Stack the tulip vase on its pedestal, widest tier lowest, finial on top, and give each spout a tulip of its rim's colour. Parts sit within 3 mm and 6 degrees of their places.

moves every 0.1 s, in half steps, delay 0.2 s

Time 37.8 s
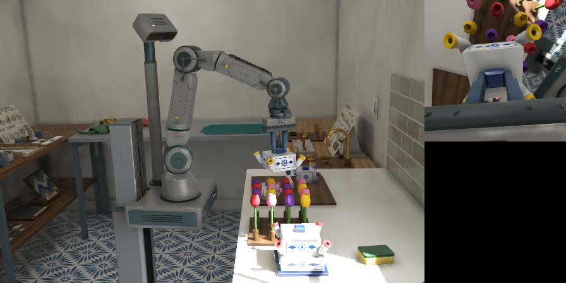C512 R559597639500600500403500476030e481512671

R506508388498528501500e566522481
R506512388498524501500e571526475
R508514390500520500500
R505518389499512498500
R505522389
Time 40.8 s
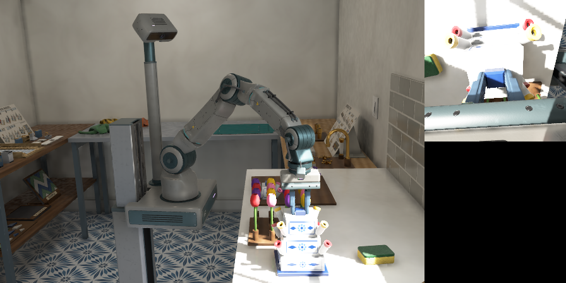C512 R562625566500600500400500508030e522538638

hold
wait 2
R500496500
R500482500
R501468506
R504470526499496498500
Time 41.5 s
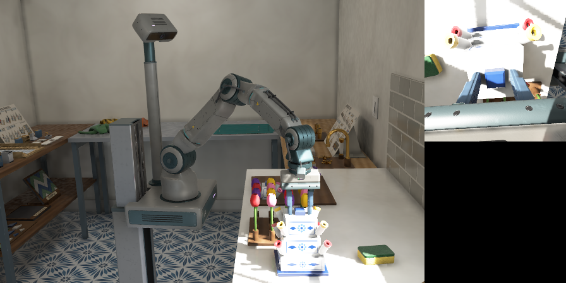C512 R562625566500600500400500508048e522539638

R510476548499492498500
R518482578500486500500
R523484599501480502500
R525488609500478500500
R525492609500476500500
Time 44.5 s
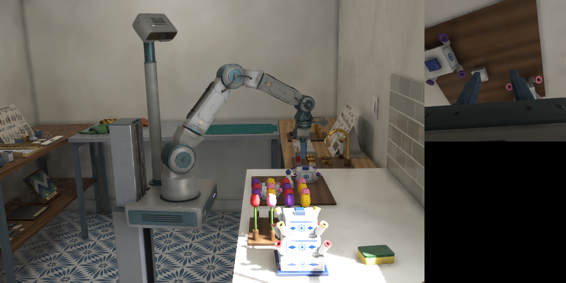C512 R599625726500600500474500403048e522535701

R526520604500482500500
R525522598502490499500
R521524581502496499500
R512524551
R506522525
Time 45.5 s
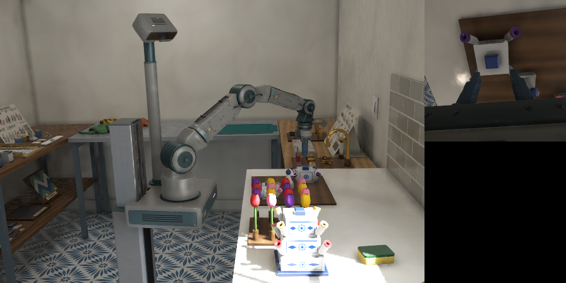C512 R607633759500600500490500401048e533554717

R505518504
R508540509
R507560507
R502568503
R500556500
R500540500
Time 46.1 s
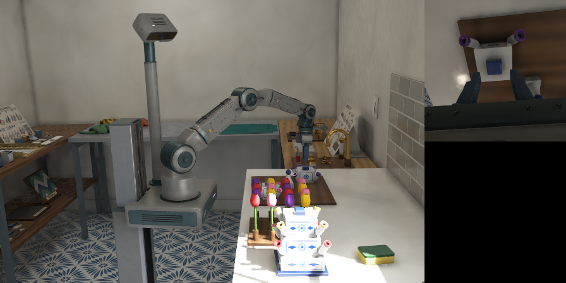C512 R608641760500600500490500401048e535559718

R500520500
hold
hold
R500500500500500500460
R500500500500500500460
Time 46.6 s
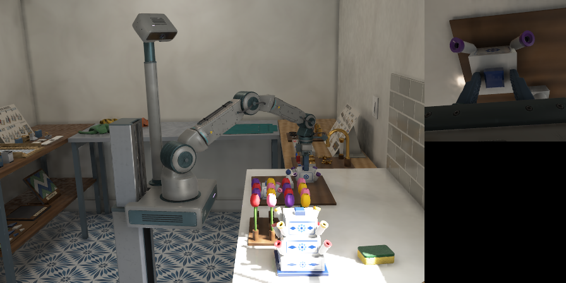C512 R608650760500600500490500401048e537562719

R500500500500500500471
hold
R500496500
R500484500
R501466494
R500454474
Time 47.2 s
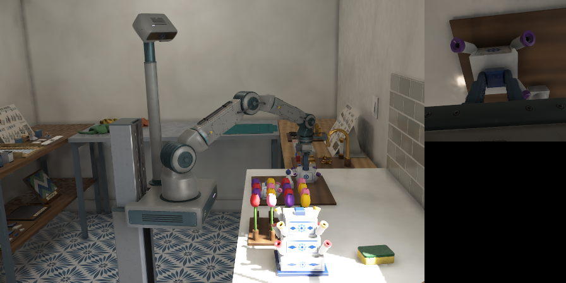C512 R608650760500600500490500401030e537562719

R501448448
R499444426500504500500
R497444411500510500500
R493448404500516500500e474442457
R492452399500520500500
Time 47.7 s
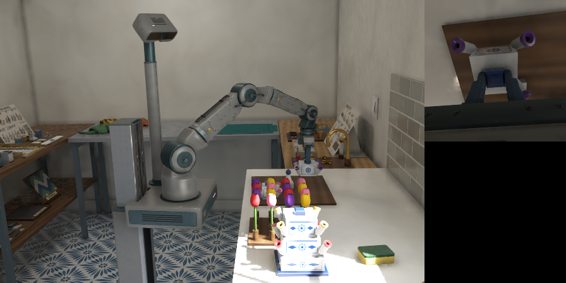C512 R608637748500600500488500401030e534553713

R490454400498522501500
R489456399498522501500
R487460398500524500500
R485462399500524500500
R482462398500526500500
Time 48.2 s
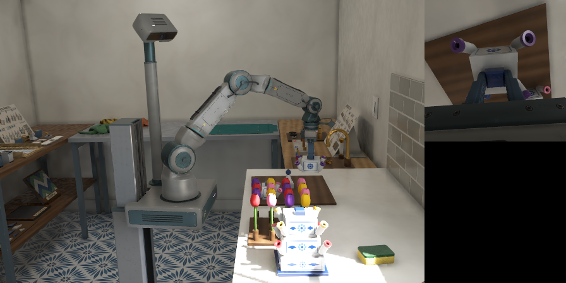C512 R606624718500600500466500406030e525536698

R482462398498526501500
R481464399498528501500
R481466399500528500500
R479470398500528500500
R477470394500528500500
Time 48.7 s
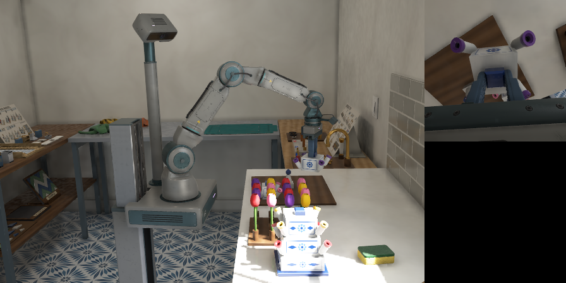C512 R601616693500600500446500416030e519529689

R477470397500530500500
R475472398500530500500
R475474398498528501500
R474474396498528501500
R474476396500530500500
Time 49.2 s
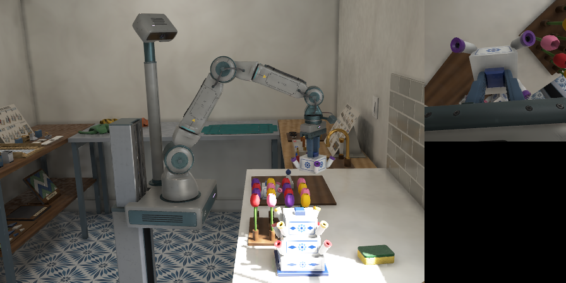C512 R595608665500600500425501434030e513524680

R472478397500530500500
R471478396500530500500
R470480397500528500500
R468482395500528500500
R468484395498528501500
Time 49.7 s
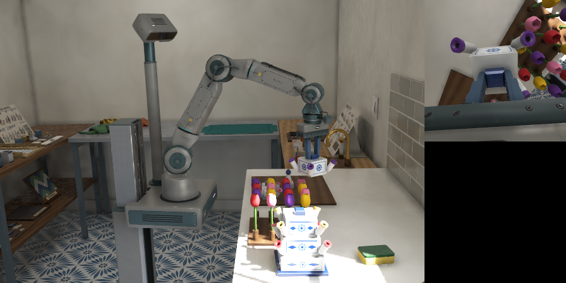C512 R587603637500600500410500457030e510522672

R468488398498526501500
R466490399500526500500
R465490397500526500500e513512468
R464492395500526500500e517516466
R463496398498524501500
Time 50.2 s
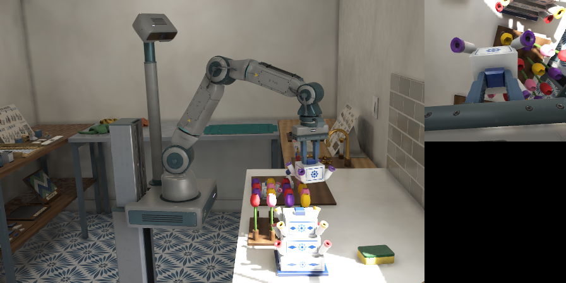C512 R578599609500600501402500481030e511523663

R462500396497522499500
R461504397499520498500
R460508400500520500500
R461516406500514500500
R467522419500506500500
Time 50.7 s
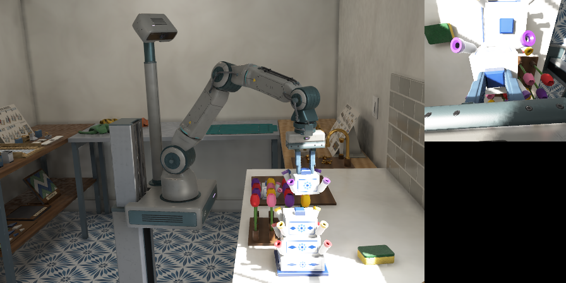C512 R567600579500600500400500505030e516530648

R475522447500502500500
R487520475
R496512493
hold
R500498500
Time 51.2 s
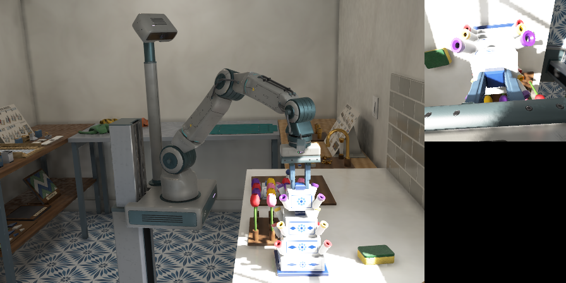C512 R562605566500600500400500508030e517534640

hold
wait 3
R498500501500502500500
R499504503
R501506502
R500508500
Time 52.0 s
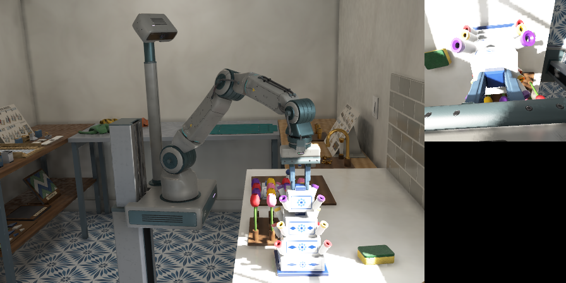C512 R562606566500600500400500508030e517534640

R498510501
R498510501
R500510500
R500510500
R500510500
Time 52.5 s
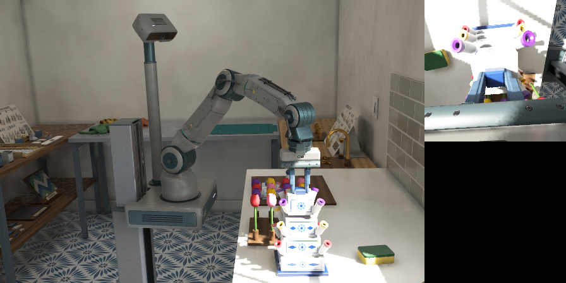C512 R562608566500600500400500508030e518535640

R500508500
R500506500
hold
hold
R500498500500500500500
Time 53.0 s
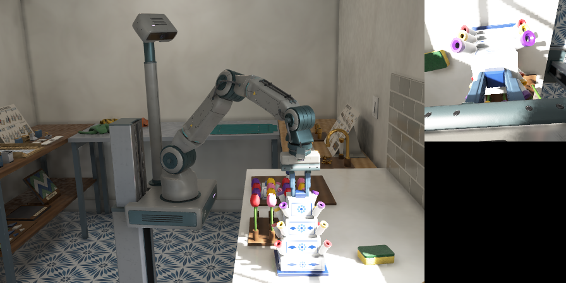C512 R562611566500600500400500508030e518535640

hold
hold
hold
R500500500500500500518
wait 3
R500498500
R500486500
R499474503
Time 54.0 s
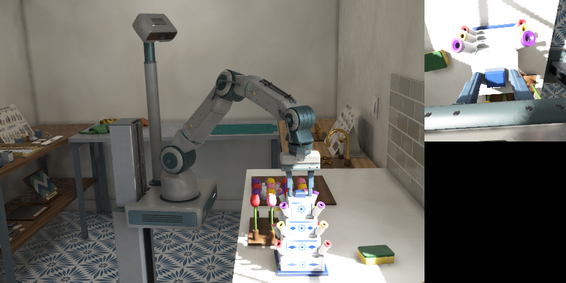C512 R562611566500600500400500508048e518535640

R499474517500496500500
R500482538500492500500
R501492567500484500500
R503500592500476500500
R501504605500472500500
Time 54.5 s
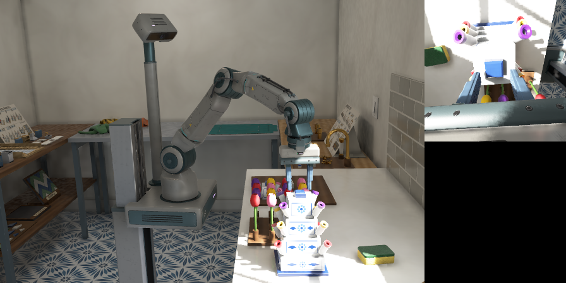C512 R562606570500600500400500505048e516532643

R499506609500470500500
R499510609500468500500
R500512608501466502500
R499512606501466502500
R498514607500466500500
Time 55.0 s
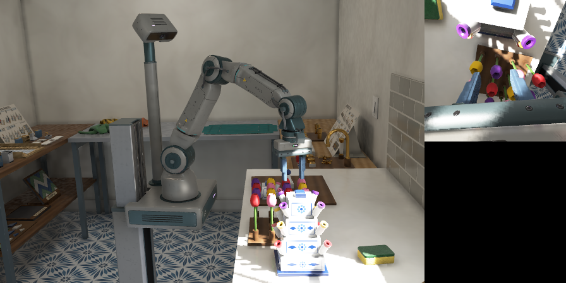C512 R562607597501600500402501479048e505521658

R496514608500464500500
R497516605500462500500
R498518604500462500500
R497518603501464502500
R496516604501464502500
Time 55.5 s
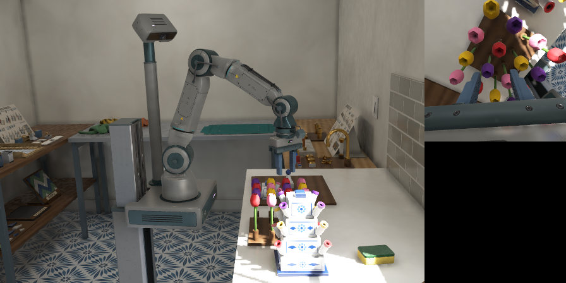C512 R561612626500600500415500448048e494515668

R496518604500464500500
R494520605502464499500
R494520605502464499500
R496522604501464502500
R495522606501464502500
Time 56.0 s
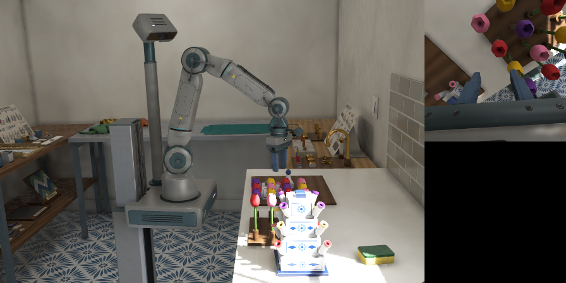C512 R560617654500600500437500422048e487513673

R495524606502464499500
R492524606502466499500
R491526604500468500500
R493528603500470500500
R494530597500474500500
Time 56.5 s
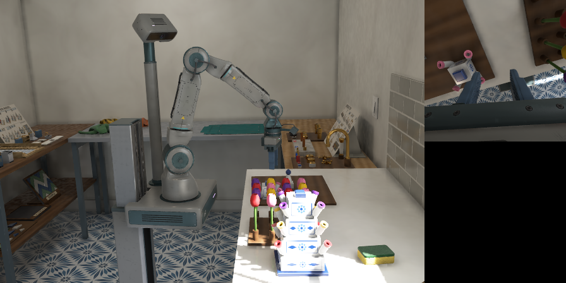C512 R558624686500600500470500405048e488514679

R494530586503478501500
R496528559503484501500
R498526527500492500500
R499516510
hold
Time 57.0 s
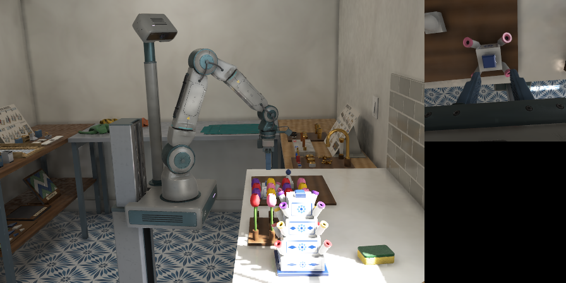C512 R557631706500600500489500401048e494516685

hold
hold
hold
R504518502
R506540506
R504562507
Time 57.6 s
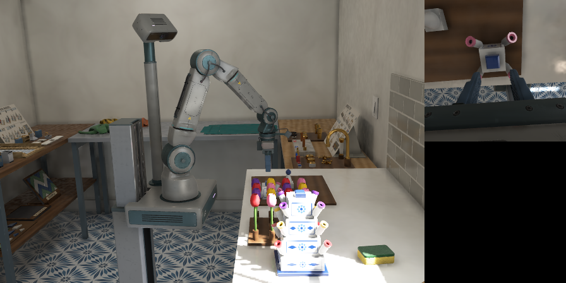C512 R557633708500600500490500400048e495516686

R502570503
R500558500
R499540498e526514515
R500520500e511508510
Re502502503
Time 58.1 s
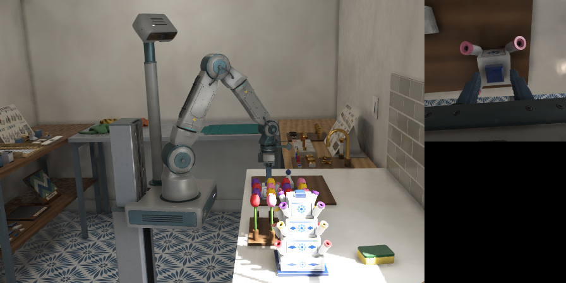C512 R558648709500600500490500400048e506521690

hold
R499498498502500499460
R499500498500500500460
R500500500500500500467
hold
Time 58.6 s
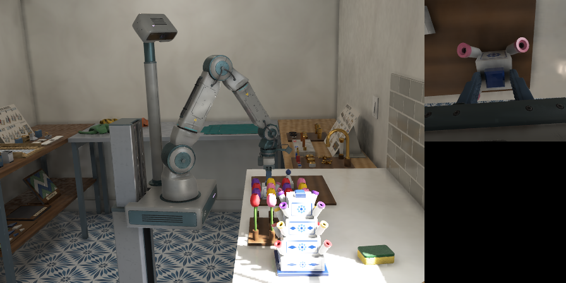C512 R558650709500600500490500400030e507522691

R500496500
R499480498
R500460496
R500438477500508500500
R499426456500518500500
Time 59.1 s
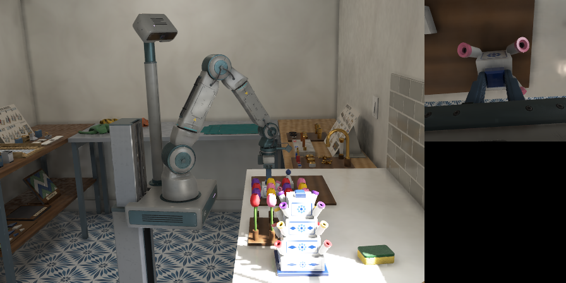C512 R557648709500600500490500400030e506522690

R499422437500524500500
R499426426500526500500
R502430419500528500500
R502436415500530500500
R502440412498532501500
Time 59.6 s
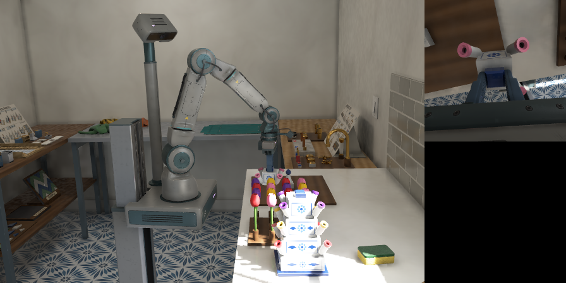C512 R557628694501600500472501404030e492515682

R503444409498534501500
R505446408500534500500
R504450406500534500500
R504452406500536500500
R505454405498536501500
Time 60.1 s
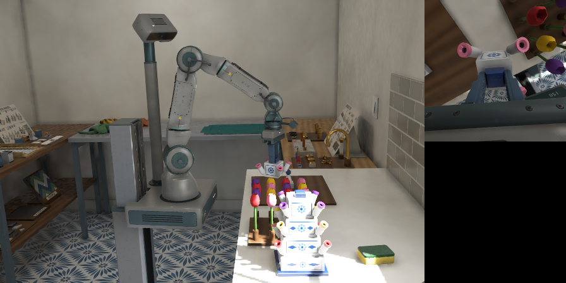C512 R558613669500600501444501417030e482512675

R506458403498536501500
R506462403500536500500
R506464403500536500500
R505464401500536500500
R506466398500536500500
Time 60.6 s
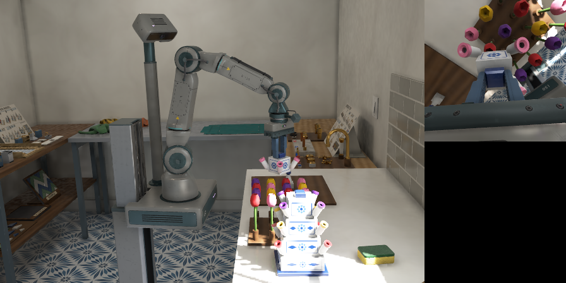C512 R559601643500600501419500441030e482512672

R506470398500536500500
R506472398497534499500
R506474398497532499500
R504476396500532500500
R503480395500532500500
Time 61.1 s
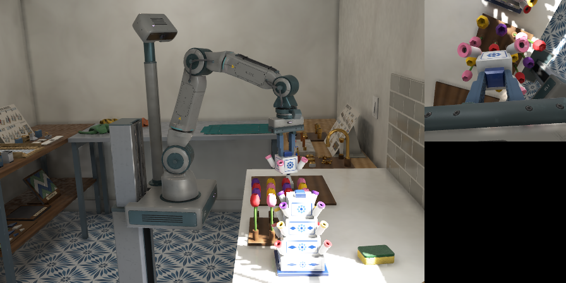C512 R561593616500600500404500471030e491515667

R503484395500530500500e557528463
R503488395500528500500
R503492395497526499500
R502498396497522499500
R500502404500514500500
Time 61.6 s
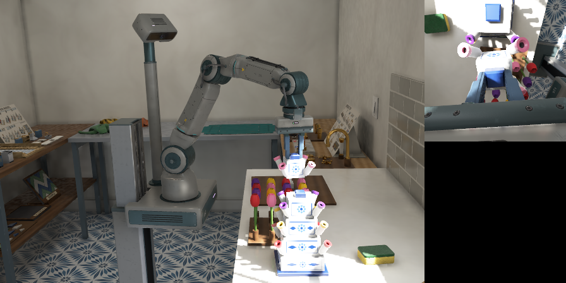C512 R562588587500600501400500499030e506522656

R497510415
R498516443
R498516473
R499508494
hold
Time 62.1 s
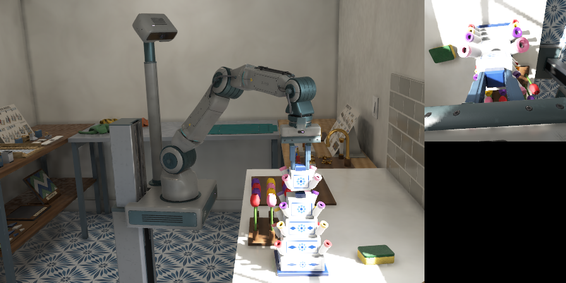C512 R562591566500600500400500508030e515532640

hold
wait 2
R499500503
R499504503
R501508502
R500510500
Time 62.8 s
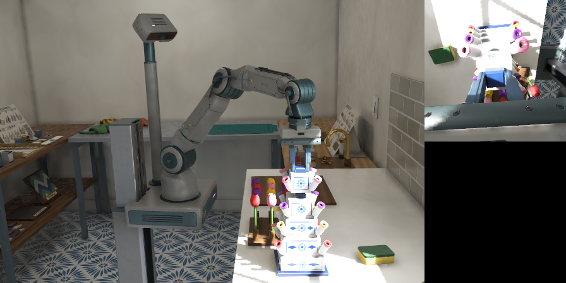C512 R562592566500600500400500508030e515533640

R500510500
R498510501
R500510500
R500510500
R500510500
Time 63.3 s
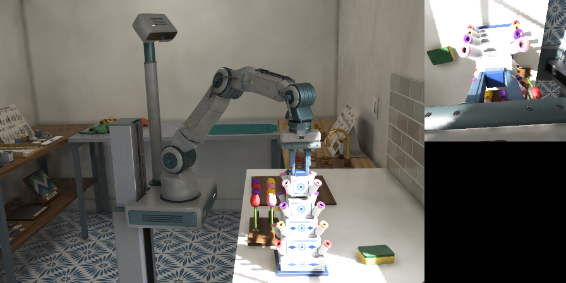C512 R562595566500600500400500508030e516533640

R498510501
R498506501
hold
hold
R500500500500500500500
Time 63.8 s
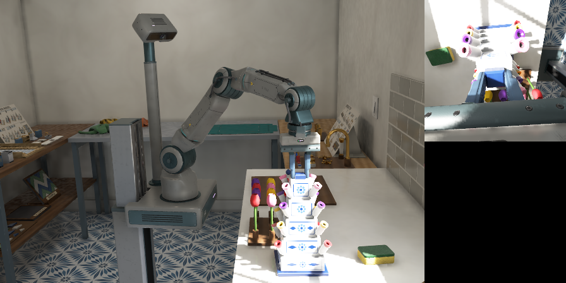C512 R562596566500600500400500508030e516533640

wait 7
R500500500500500500519
hold
hold
hold
R500498500
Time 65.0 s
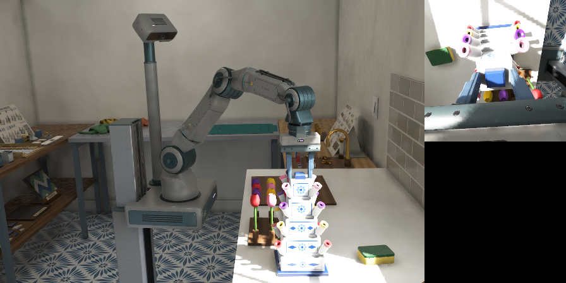C512 R562597566500600500400500508049e516533641

R500488500
R500476500
R501472513
R502478534
R506488564500494500500
R510496590500488500500
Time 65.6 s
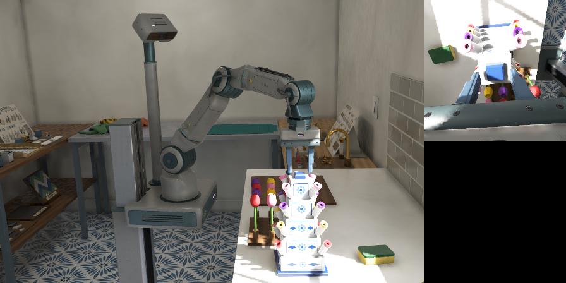C512 R562592568500600500400500508049e515532641

R512502603500482500500
R509510607500476500500
R509514607501474502500
R511518606501472502500
R513520605500472500500
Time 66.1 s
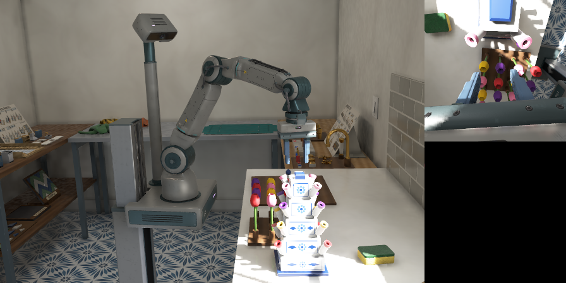C512 R564593593500600499400500492049e507522656

R512522603502470499514
R512524603502470499500
R512526603500470500500
R512526603500468500500
R512526603501466502500
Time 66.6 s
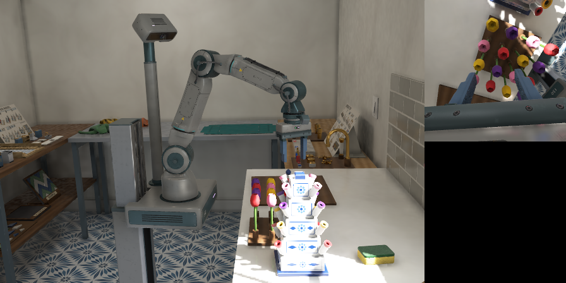C512 R568599621501600500406501465063e497517666

R512528603501466502500
R513530602500468500500
R513530602502466499500
R511530601502466499500
R512532600500466500500
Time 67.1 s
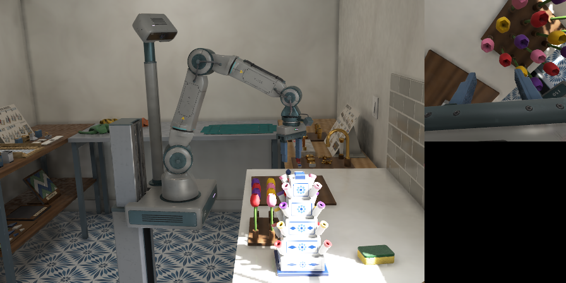C512 R571607650500600500422500438063e493515673

R513532602500466500500
R513532602500466500500
R513532602502468499500
R513534602503468501500
R512534600501468502500
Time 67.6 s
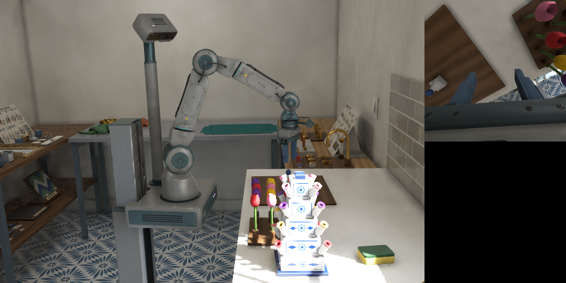C512 R574615677500600499446500416063e496516678

R514534599500470500500
R515532601502470499500
R512534600502470499500
R514534599500472500500
R514536599500474500500
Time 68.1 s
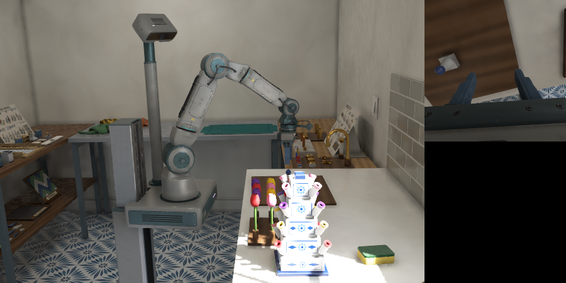C512 R578625705500600500472500404063e504520686

R514536599502474499500e535532549
R515536594502476499500
R513536586502480499500
R509534560500488500500
R505528532
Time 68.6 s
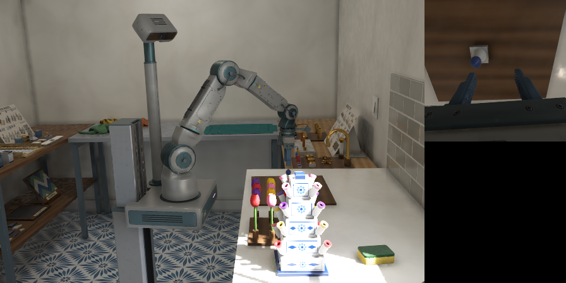C512 R582634731500600500496500400063e514528698

R502516511
hold
hold
hold
hold
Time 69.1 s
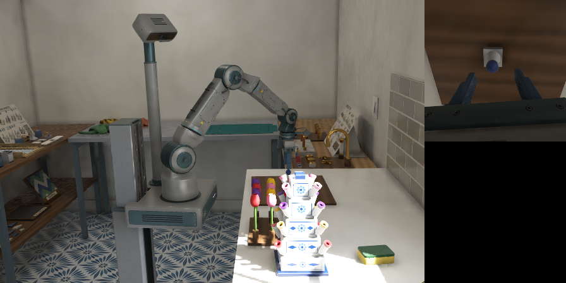C512 R583639738500600500500500400063e518533703

hold
R504510502500506500500
R508524505500512500500
R509550506500514500500
R505572504500512500500
R502580503
R501574502
